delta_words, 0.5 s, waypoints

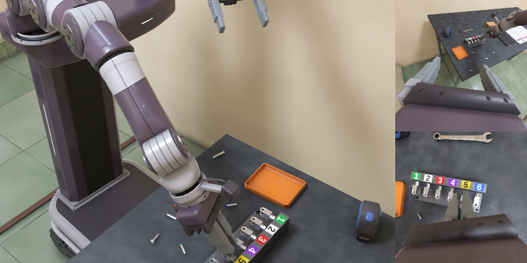R 48 770 624, 48 86 -17, -34 0 -94, 11. L 100 553 1084, 24 52 -82, -96 0 -28, 94. Camera 1627, 0 63 78, 100 1 0

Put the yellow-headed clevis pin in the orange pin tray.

R down 4 L right 0 tipaway 0
